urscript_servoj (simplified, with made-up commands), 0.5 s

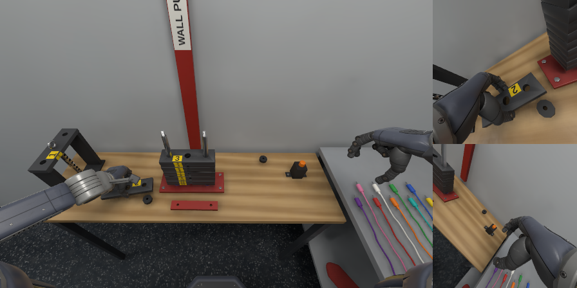R joints 98 78 -61 116 92 -84 0, 374 -364 1051, 0 1 -100, 97 26 0, 63, tips 15 8 124, 24 86 126, 7 86 126, -10 40 66, -22 39 59. L joints 79 76 -118 107 30 -47 67, 454 329 802, 1 0 -100, -98 -19 -1, 49, tips 15 -14 125, 24 -77 126, 7 -77 126, -10 -41 59, -22 -40 53. Torso joints 555. Base. Head 0 48. Camera 113 1 1415, 67 0 -74, 0 -100 0
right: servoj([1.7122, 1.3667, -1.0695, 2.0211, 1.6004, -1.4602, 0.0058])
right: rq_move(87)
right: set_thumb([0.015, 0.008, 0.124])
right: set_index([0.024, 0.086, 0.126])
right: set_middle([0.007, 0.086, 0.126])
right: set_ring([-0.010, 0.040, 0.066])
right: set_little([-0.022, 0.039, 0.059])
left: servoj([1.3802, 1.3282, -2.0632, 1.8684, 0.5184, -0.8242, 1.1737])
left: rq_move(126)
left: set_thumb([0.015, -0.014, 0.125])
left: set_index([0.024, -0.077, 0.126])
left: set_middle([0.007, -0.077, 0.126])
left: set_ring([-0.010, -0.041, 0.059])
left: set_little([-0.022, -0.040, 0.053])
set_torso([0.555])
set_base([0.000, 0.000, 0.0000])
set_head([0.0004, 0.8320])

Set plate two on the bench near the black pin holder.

right: servoj([1.7126, 1.3637, -1.0727, 2.0206, 1.5977, -1.4585, 0.0037])
right: set_thumb([0.015, 0.007, 0.124])
right: set_little([-0.021, 0.039, 0.059])
left: servoj([1.5467, 1.3543, -2.2277, 2.2280, 0.3380, -0.8333, 1.1233])
left: rq_move(165)
left: set_thumb([0.018, -0.053, 0.113])
left: set_index([0.022, -0.056, 0.121])
left: set_middle([0.006, -0.057, 0.119])
left: set_ring([-0.010, -0.042, 0.056])
left: set_little([-0.021, -0.041, 0.051])
set_base([0.000, 0.000, -0.0001])
set_head([0.0016, 0.8323])
